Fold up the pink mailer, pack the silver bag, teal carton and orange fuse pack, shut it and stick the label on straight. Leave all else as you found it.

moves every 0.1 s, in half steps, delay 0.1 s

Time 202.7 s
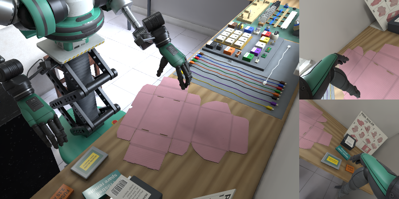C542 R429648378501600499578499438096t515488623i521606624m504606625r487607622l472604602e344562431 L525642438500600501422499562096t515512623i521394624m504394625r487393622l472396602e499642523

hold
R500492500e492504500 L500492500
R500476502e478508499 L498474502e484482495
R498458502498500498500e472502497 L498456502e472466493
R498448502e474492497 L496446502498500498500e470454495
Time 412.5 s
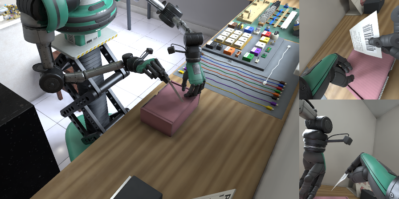C542 R522644442570536439507411455000t507543623i517546624m506543574r490540566l478540559e405654455 L543668454479596517461476589013t515467624i521438625m504440625r487438622l472437609e531625550

R504500502521516479500
R504500500521518479500
R504500500519518477500 Li501501501m500488505
R504502500519516477500
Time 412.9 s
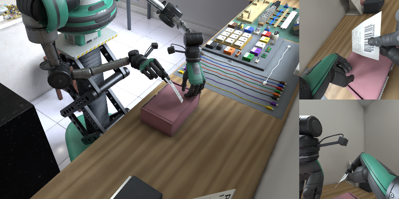C542 R522643442569534436486420442000t507543623i517546624m506543574r490540566l478540559e411654462 L543668454479596517461476589013t515467624i520438625m504440625r487438622l472437609e531625550

R504502500521516479500e534496511
R502502500521516479500e538494499 Lr500498501
R502504502521516479500e538494497
R504504502521516479500e538494497 Li500500499
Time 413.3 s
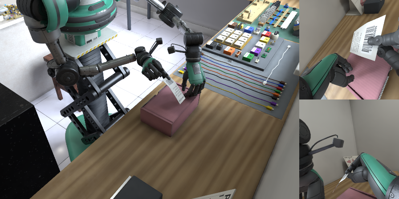C542 R522643442566532432465433434000t507543623i517546624m506543574r490540566l478540559e419654465 L543668454479596517461476589013t515467624i521439626m504440625r487438622l472437609e531625550

R504502500521516477500e538492497 Lm499487504
R504502500521516477500e536490499 Lr500498500
R504504500521514479500e534490499
R504504500517512485500e526492499
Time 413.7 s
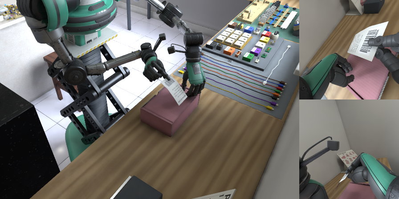C542 R522644443563531429447451431000t507543623i517546624m506543574r490540566l478540559e427652465 L543668454479596517461476589012t515467624i521439625m504440625r487438622l472437609e531625550

R502500500512510488500 Lm499487505r500499500
R502500500e510496500
Lm499486505
hold
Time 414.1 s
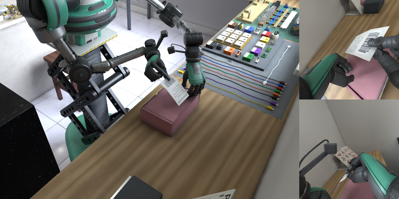C542 R522644443561532428438463431000t507543623i517546624m506543574r490540566l478540559e431650465 L543668454479596517461476589013t515467624i521439625m504440625r487438621l472437609e531625550

hold
Lr500500501
R502502500
R500508500e498500492 Lm499485505
R498516500498498502500e499502484
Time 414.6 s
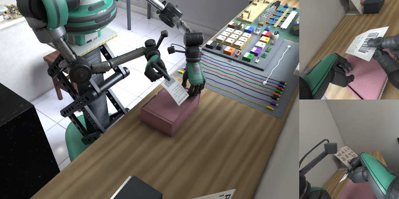C542 R522644443561532428438462431000t507543623i517546624m506543574r490540566l478540559e431650465 L543668453479596517461476589013t515467624i521439625m504440625r488438622l472437609e531625550

R496524502e499502476 Lm500485505
R496530504496496504500e501500472
R496532504494496506500e501498470
R496534502e503498474
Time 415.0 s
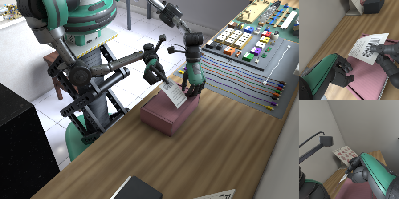C542 R521649444562531428441459431000t507543623i517546624m506543574r490540566l478540559e431651460 L543668454479596517461476589013t515467624i521439625m504440625r488439622l472437609e531625550

R498530500498498502500e505498480
R500526500e505498486
R500530500e506496488 Lm499484505
R498536502502500502500e508494488 Lr500500499
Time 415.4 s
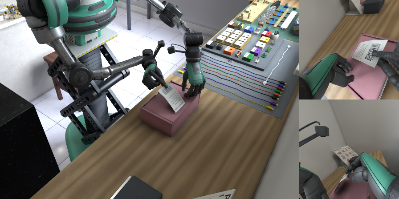C542 R521655444563530428442457431000t507543623i517546624m506543574r490540566l478540559e432650456 L543668454479596517461476589013t515467624i521439625m504440625r488439622l472437609e531625550

R494538504504500504500e506496488
R492534506504500504500e500500496
R492528508502500504500e496502502
R494520506502500504500e496502504 Lm499484506r500500501
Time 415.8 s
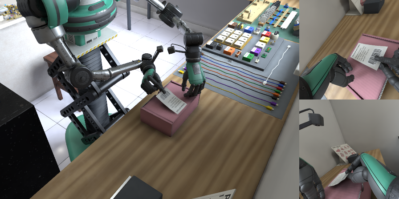C542 R519663445562533429443457430000t507543623i517546624m506543574r490540566l478540559e433649454 L543668454479596517461476589013t515467624i521439625m504440625r488439621l472437609e531625550

R496512504e498500502
hold
R502500498
Lm499484505
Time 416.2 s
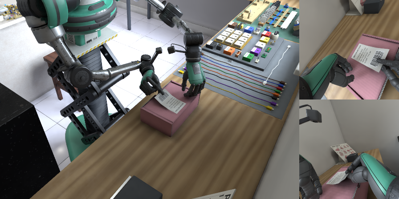C542 R518665446562534429443457430000t507543623i517546624m506543574r490540566l478540559e433649455 L543668454479596517461476589013t515467624i521439625m504439625r488439622l472437609e531625550

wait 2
Lm500483505
R502502498
hold
R502500498
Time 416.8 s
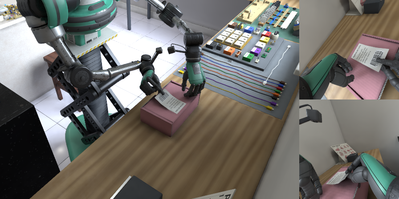C542 R518665446562534429443457430000t507543623i517547624m506543574r490540566l478540559e433649454 L543668454479596517461476589013t515467624i521439625m504439625r488439622l472437609e531625550

hold
Lm499483506
L500508500
L500500500
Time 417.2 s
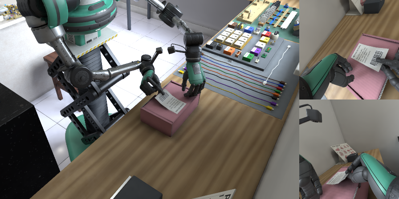C542 R518665446562534429443457430000t507543623i517547624m506543574r490540566l478540559e433649454 L543668454479596517461476589013t515467624i521439625m504439625r488439622l472437609e531625550

L494490492
L483484475
L471484463500502500500
L466490455500504500500
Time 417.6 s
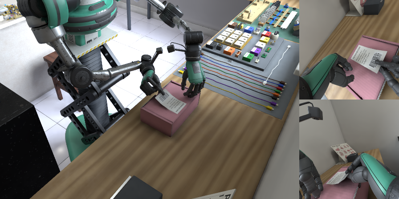C542 R518665446562534429443457430000t507543623i517547624m506543574r490540566l478540559e433649454 L542666452478596517461475589019t515467624i521439625m503428630r488439622l472437609e531625548

L466494455500504500500m500509497
L466498455500504500500m501514496
L468504457m501514495
L468514459500502500500m501508497
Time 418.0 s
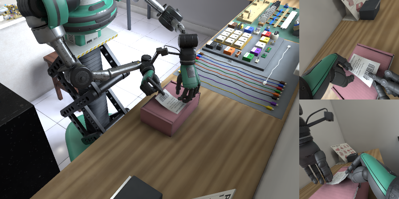C542 R518665446562534429443457430000t507543623i517547624m506543574r490540566l478540559e433649454 L535664442479596518464475590017t515468624i521439625m503431629r488439622l472437609e530625538

L477520469
L489520486
L496518498e500502502
L500518502
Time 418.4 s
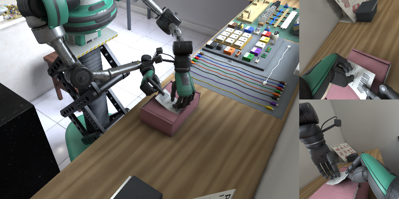C542 R518665446562534429443457430000t507543623i517547624m506543574r490540566l478540559e433649454 L530668435479596519465475590013t515468624i521439625m504439625r488439622l472437609e527626532

L500518504r500499500
hold
Li500498501m499496502r500497501
Lm499495502r499496501
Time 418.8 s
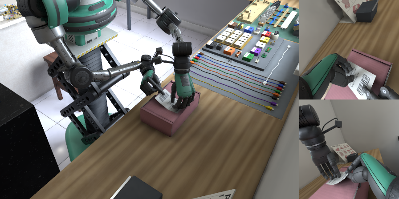C542 R518665446562534429443457430000t508543623i517547624m506543574r490540566l478540559e433650454 L530669435480596517464476590011t515468624i521441624m504442624r488441621l472437609e528626533

Li500497501
R502502500504500504500 L500516506m499494503r499496502
R504502498511500514500 L500518506i500496501m499494503r500495502
R504504498515500519500 L500520506i500496502m500493504
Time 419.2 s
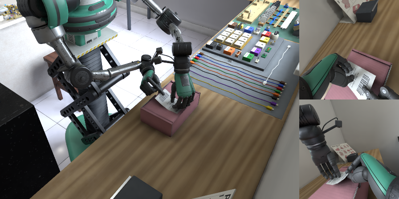C542 R518665446562534429443457430000t508543623i517547624m506543574r490540566l478540559e433650454 L530669435480596517464476590011t515467624i521441625m504442624r487440621l472437609e528626533

R504504498513500519500 L500522506i500495502
R506506498509500516500 L502524506m500492504r500494502
R506506498510500512500 Lm500491504
R504506498508500508500 Li500494502m500490504r499494502
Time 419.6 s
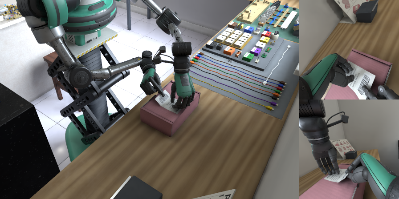C542 R518667446556550433449457426000t508543623i517548624m506543574r490540566l478540559e432650455 L530669435480596517464477590010t515467624i521442625m504442624r488440621l472437609e527626533

Li501493502
R502504496498496506500i499503501 Lm500489504r499493502
R500504494490488510500t507497501i499505501e480506493 Lm500489505
R496504492483484513500t507496501i499506501e468510495 Li501492502m499488505r499493503
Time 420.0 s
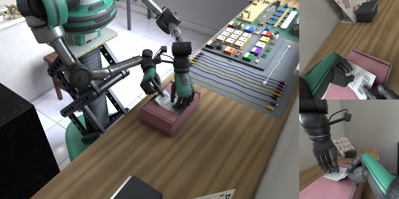C542 R518667446554554435452456424000t508543623i517548625m506543574r490540566l478540559e432650455 L530669435480597517464477590011t515467624i521441625m504442624r488440621l472437609e527626533

R492504492479482513500t507491501i498514502e460512493
R494502492479480515500t508498501i499509501e463508485 Li500492502m499487505
R498500492479478515500t507493500i498514499 Li500491502
R502496494479478515500t506499501i499510500 Lm499486505r499493503
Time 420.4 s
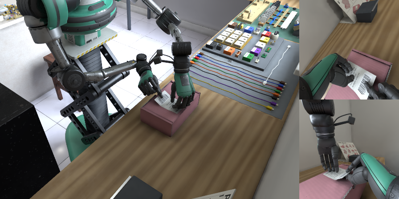C542 R517668445557551436468442425000t513537624i516554626m506543574r490540566l478540559e425652453 L530668435480597517464477590011t515467624i521441625m504441624r487439621l472437609e528626533

R502496494477480515500t504493500i499512497
R502496496484484511500t503490500i499506499 Li501491502m499486505
Rt502489500i500502500 L502526504m500485505r500493503
Rt502490500 Li501490502
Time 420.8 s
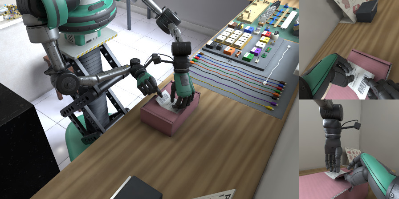C542 R517666444561547437484429432006t516533624i515565624m506544574r490540566l478540559e421651446 L530668435480597517464477590011t515467624i521441625m504441624r487439621l472437609e528626533

R506502502500500500500 Lm500484506r500492503
Rt503493501
Lm499483506
R504500500 Li500490502
